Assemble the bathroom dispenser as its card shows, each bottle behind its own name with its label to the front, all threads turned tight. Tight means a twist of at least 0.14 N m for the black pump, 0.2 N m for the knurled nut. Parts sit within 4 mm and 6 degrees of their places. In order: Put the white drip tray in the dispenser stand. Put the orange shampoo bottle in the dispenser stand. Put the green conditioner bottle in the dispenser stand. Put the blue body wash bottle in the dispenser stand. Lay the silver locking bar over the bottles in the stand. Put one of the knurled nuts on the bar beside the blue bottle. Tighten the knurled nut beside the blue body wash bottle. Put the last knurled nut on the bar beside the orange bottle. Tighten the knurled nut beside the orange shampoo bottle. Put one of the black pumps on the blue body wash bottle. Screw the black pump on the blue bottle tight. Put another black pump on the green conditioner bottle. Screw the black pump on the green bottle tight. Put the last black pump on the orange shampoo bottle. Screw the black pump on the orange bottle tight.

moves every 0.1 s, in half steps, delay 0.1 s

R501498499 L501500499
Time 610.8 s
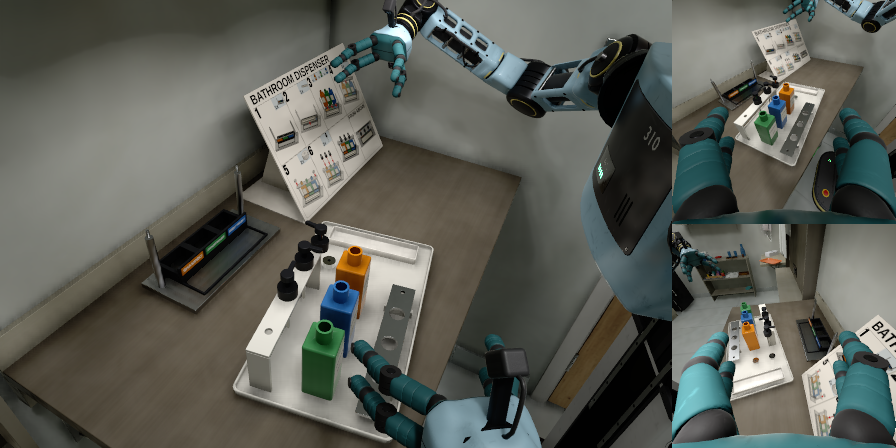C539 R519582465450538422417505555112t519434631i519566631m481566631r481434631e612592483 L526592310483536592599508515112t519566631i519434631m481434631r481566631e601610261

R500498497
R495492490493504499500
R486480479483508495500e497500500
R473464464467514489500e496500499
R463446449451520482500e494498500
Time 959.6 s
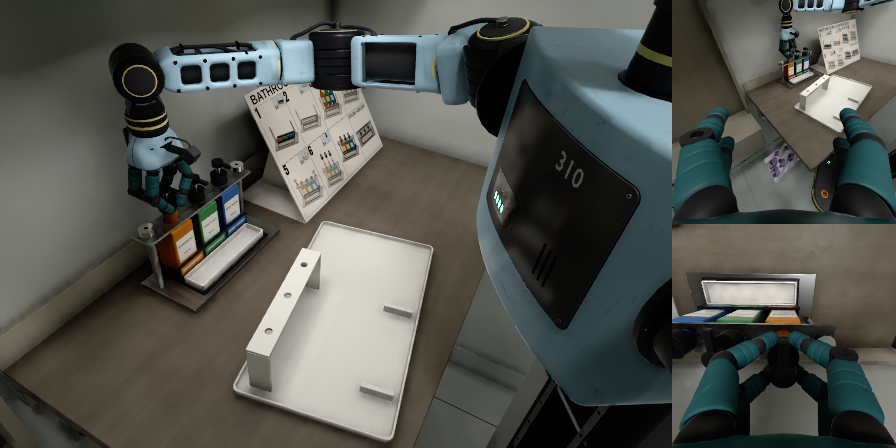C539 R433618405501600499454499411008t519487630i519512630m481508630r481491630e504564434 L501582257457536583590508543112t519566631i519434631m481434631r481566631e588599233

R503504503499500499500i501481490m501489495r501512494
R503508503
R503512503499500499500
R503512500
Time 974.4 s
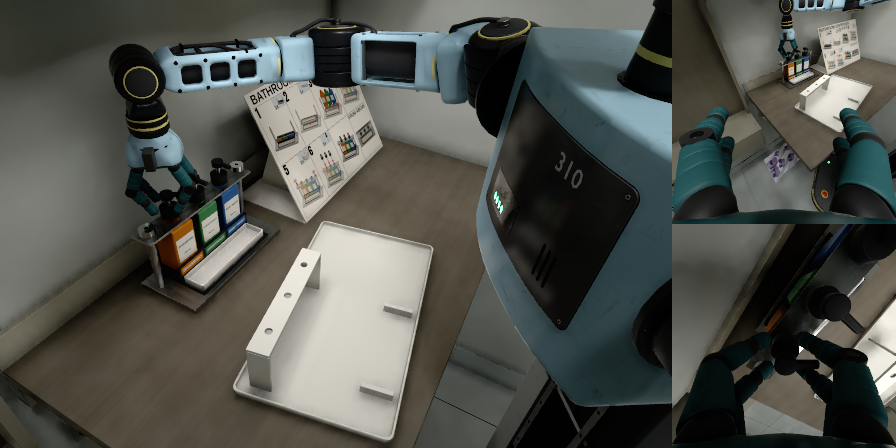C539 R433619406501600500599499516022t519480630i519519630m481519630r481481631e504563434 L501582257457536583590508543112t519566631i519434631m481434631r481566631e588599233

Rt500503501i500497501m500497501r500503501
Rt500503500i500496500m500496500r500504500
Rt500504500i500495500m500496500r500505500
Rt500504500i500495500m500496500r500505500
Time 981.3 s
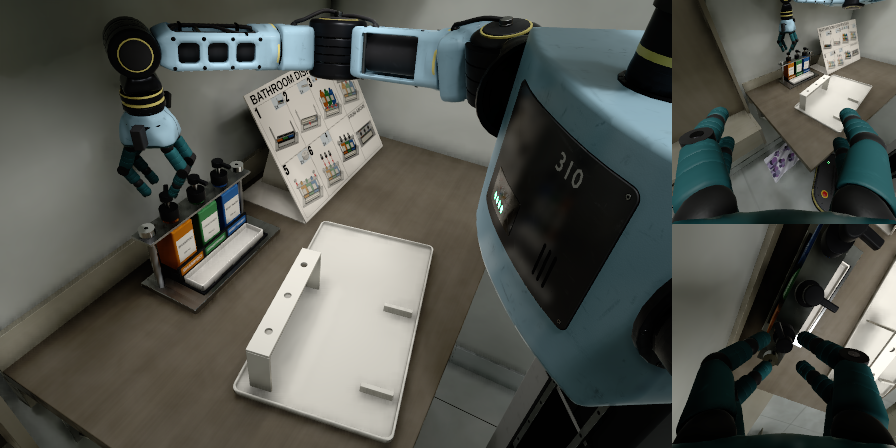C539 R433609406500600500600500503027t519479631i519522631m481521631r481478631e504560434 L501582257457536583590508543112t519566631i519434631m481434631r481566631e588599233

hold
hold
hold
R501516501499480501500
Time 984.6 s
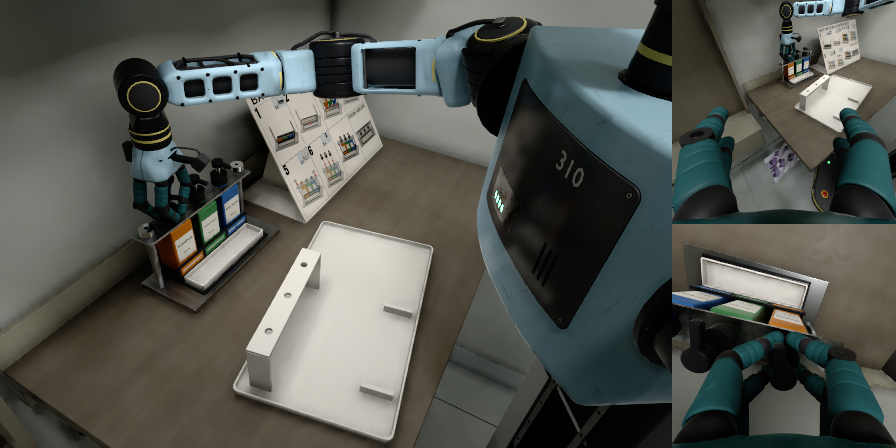C539 R433623406500600500471500404001t520492629i519510630m481512630r481489630e505567433 L501582257457536583590508543112t519566631i519434631m481434631r481566631e588599233

R503498500500538500500t499507497i500487494m500486494r500512494
R503500500500536500500t499509496i500485493m500484493r500514493
R503500500500536500500t499511495i500484492m500482492r500516492
R503498500500536500500
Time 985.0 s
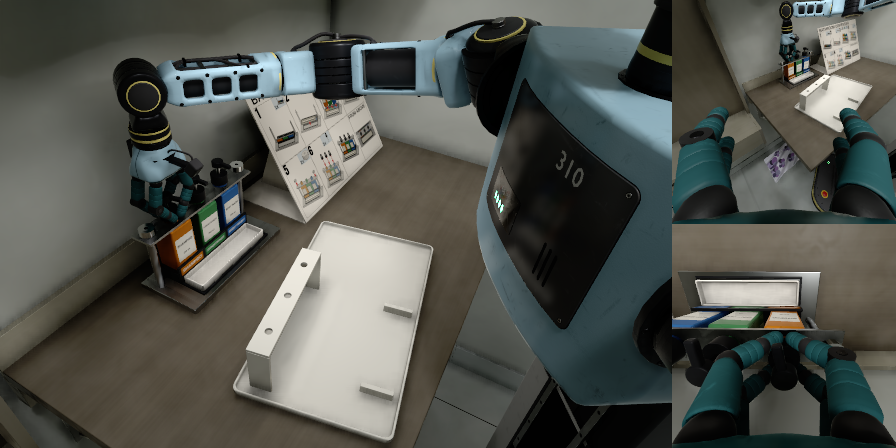C539 R433623405500600500452500412001t519492630i519509630m481512630r481490630e505568433 L501582257457536583590508543112t519566631i519434631m481434631r481566631e588599233

R501498501500536500500
R501498501500534500500
R501498501501524501500
hold
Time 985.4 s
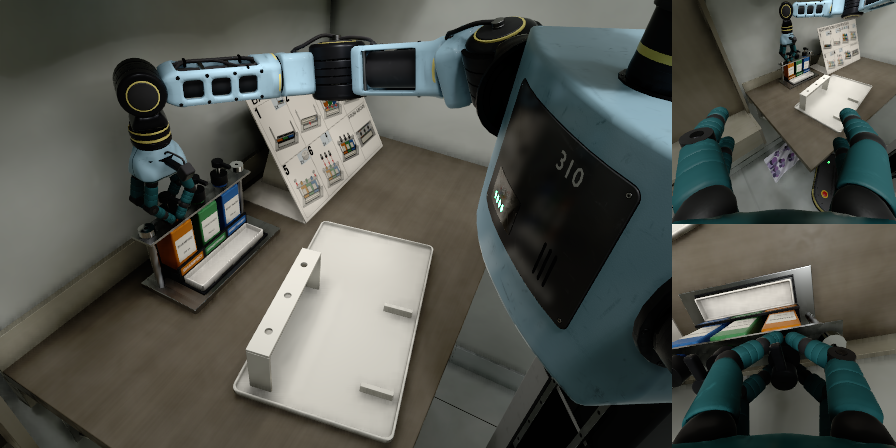C539 R433623406501600500436500423001t520492630i519509630m481511630r481490630e505568432 L501582257457536583590508543112t519566631i519434631m481434631r481566631e588599233

hold
hold
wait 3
R503498500499512501500
R503498500499520501500
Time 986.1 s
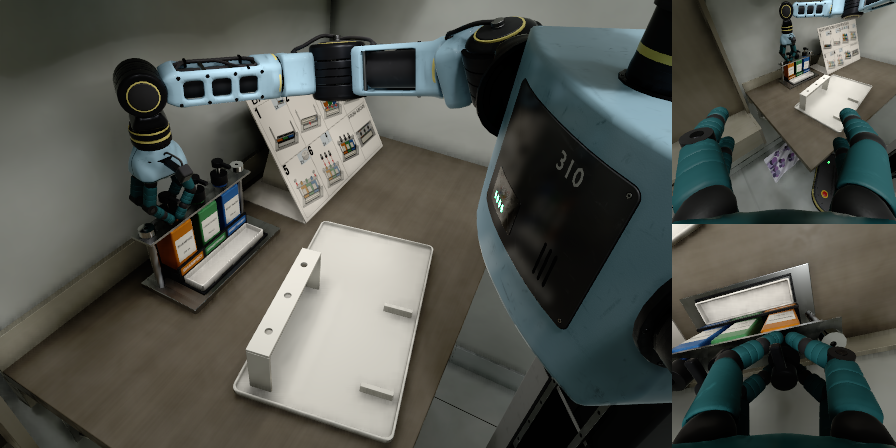C539 R433623406500600501433501425001t520492630i519509630m481511630r481490630e505568432 L501582257457536583590508543112t519566631i519434631m481434631r481566631e588599233

R503498500500520500500
hold
hold
hold
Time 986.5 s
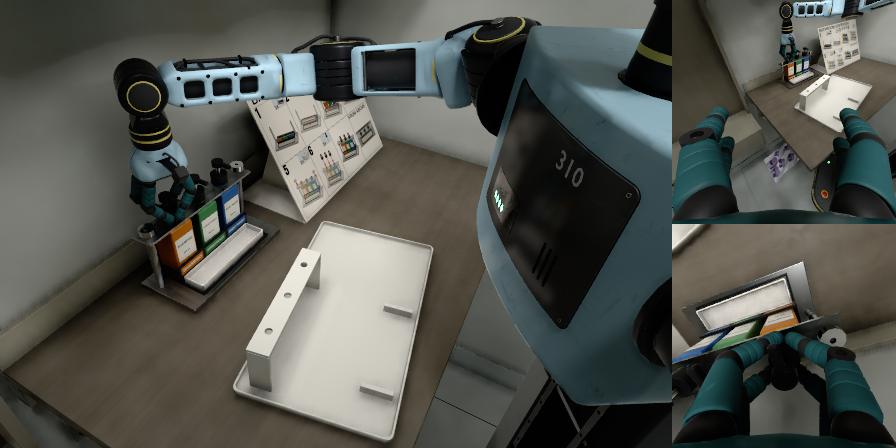C539 R433623406500600500427501431000t519492630i519509630m481511630r481491629e505568432 L501582257457536583590508543112t519566631i519434631m481434631r481566631e588599233

hold
Rt500505498i500492497m500491497r500507497
Rt500501500i500500499m500501500r500499500
Rt500498500i500502500m500502500r500498500
Rt500496500i500504500m500504500r500496500
Rt499489500i500510501m500509500r500489501
Rt499487500i500513501m500511500r500486501
Rt499488500i500514501m500507500r500486501
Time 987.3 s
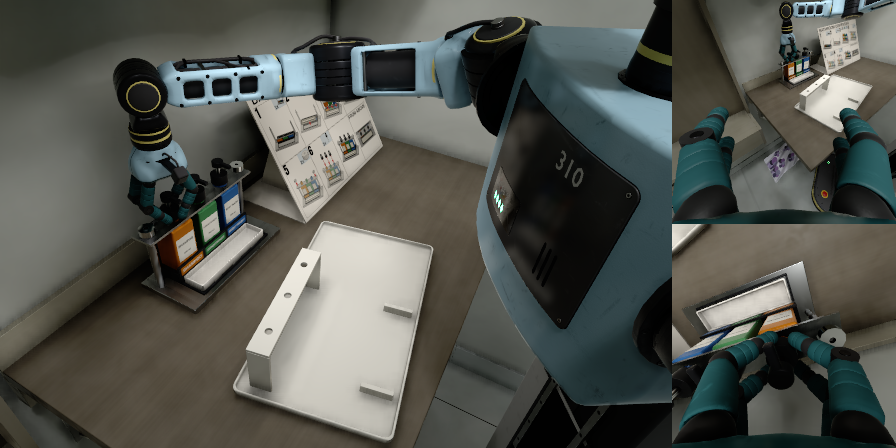C539 R433623405500600500427501432014t519484630i519514630m481518631r481485630e505568432 L501582257457536583590508543112t519566631i519434631m481434631r481566631e588599233

Rt499495500i500507500m500502500r500493500
R501500501t500500501i500501500r500500501
Rt500502500
Rt500502500
hold
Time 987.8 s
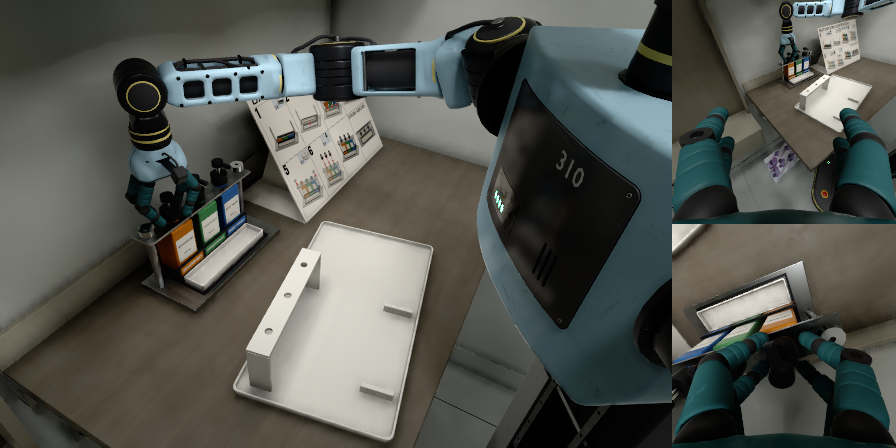C539 R433623406500600500427501432029t519477631i519523631m481522631r481477631e505568432 L501582257457536583590508543112t519566631i519434631m481434631r481566631e588599233

hold
R503496500500490500500
R503492500500480500500
R503476500500480500500
R503458500
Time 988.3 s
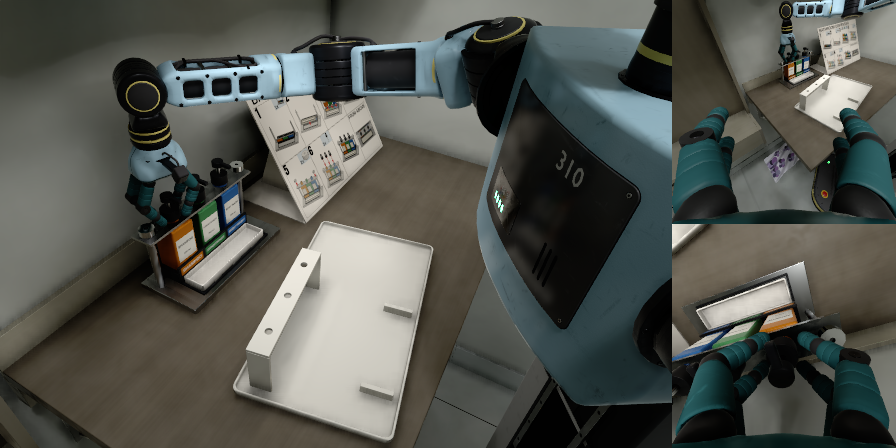C539 R433623405500600500430501429028t519478631i519522631m481522631r481478631e505568432 L501582257457536583590508543112t519566631i519434631m481434631r481566631e588599233

R501438501
R501428501
R503444500
R503468500
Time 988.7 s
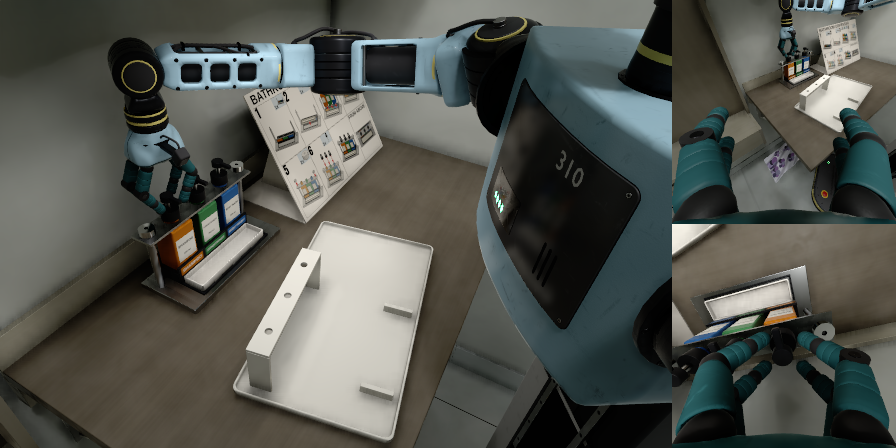C539 R433614406500600500434500425028t519478631i519522631m481522631r481478631e504566433 L501582257457536583590508543112t519566631i519434631m481434631r481566631e588599233

hold
hold
hold
R507488504500500508500t500493500i500507500m500507500r500493499e508490515
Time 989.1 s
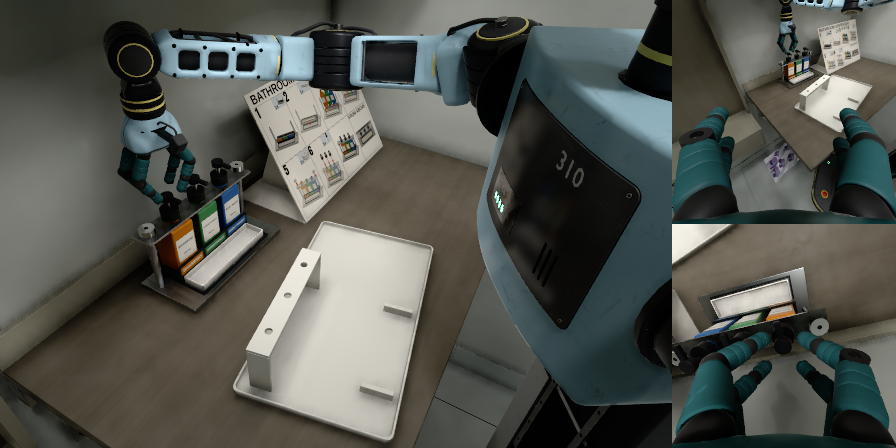C539 R433611406500600501434501425028t519478631i519522631m481522631r481478631e504564433 L501582257457536583590508543112t519566631i519434631m481434631r481566631e588599233

R512474508501500517500t500489500i500511500m500511500r500489499
R520456513504500531500
R526442513505500545500r500494500
R533434500507500561500
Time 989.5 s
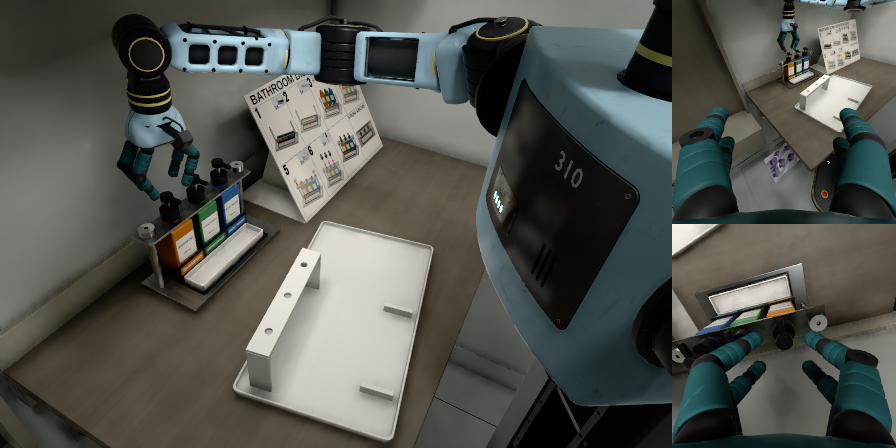C539 R434607406492600501434496425045t519469631i519530631m481530631r481470631e507563438 L501582257457536583590508543112t519566631i519434631m481434631r481566631e588599233

R536432482508500570500
R537432469508500570500
R535436465507498563500
R531446469503498549500
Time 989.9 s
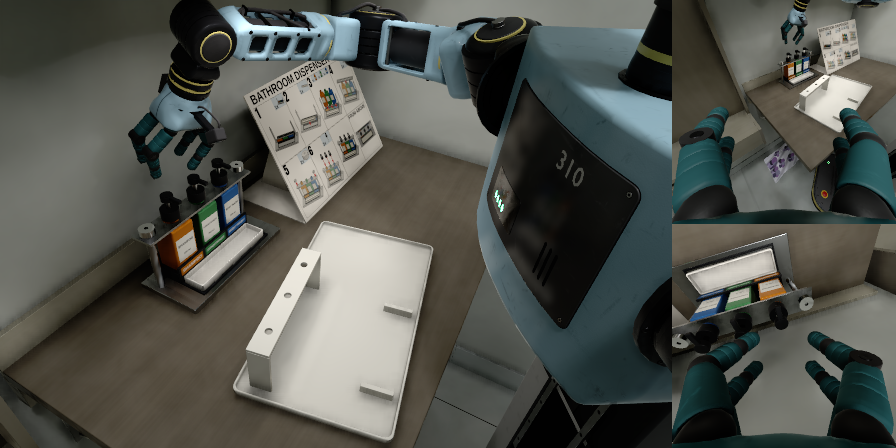C539 R438596405457590507438476425049t519467631i519533631m481533631r481468631e521560449 L501582257457536583590508543112t519566631i519434631m481434631r481566631e588599233

R525458476501498534500
R516474485501498520500
hold
hold
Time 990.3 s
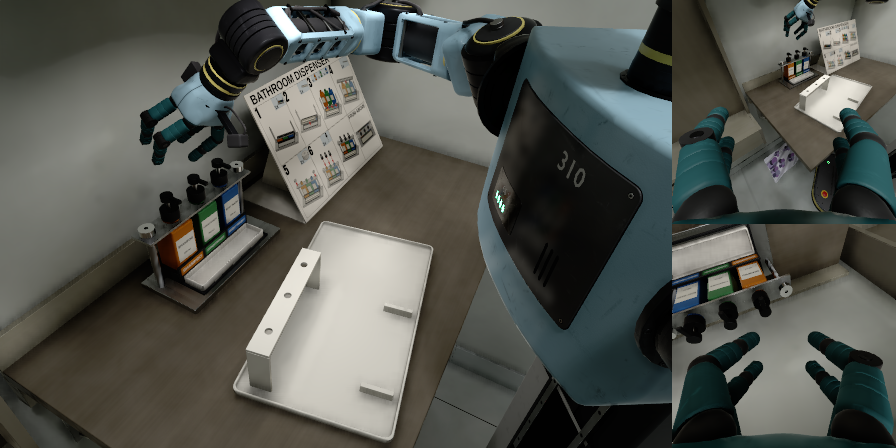C539 R442589401437578508446464424049t519467631i519533631m481533631r481467631e527558453 L501582257457536583590508543112t519566631i519434631m481434631r481566631e588599233

hold
hold
hold
hold
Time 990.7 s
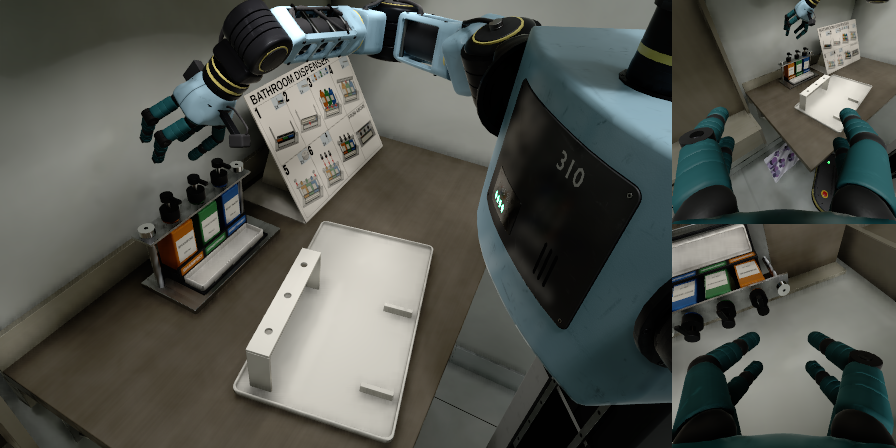C539 R442588401436577508447463424049t519467631i519533631m481533631r481467631e528557453 L501582257457536583590508543112t519566631i519434631m481434631r481566631e588599233

hold
hold
hold
hold
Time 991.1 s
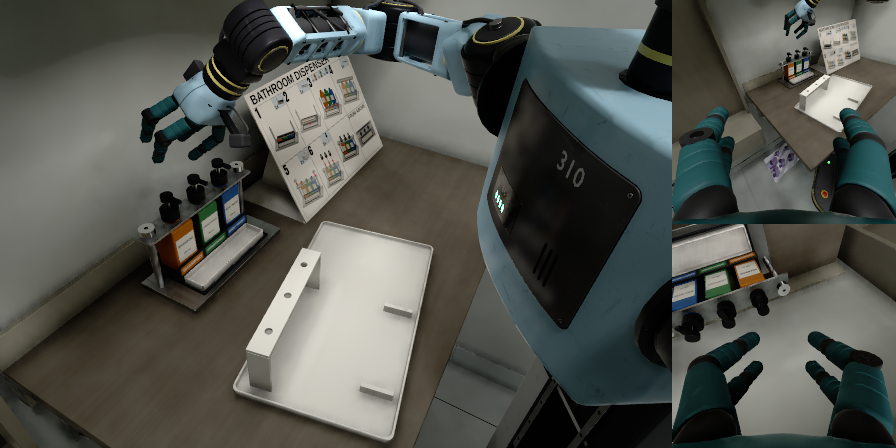C539 R442588401436577508447463424049t519467631i519533631m481533631r481467631e528557453 L501582257457536583590508543112t519566631i519434631m481434631r481566631e588599233

done
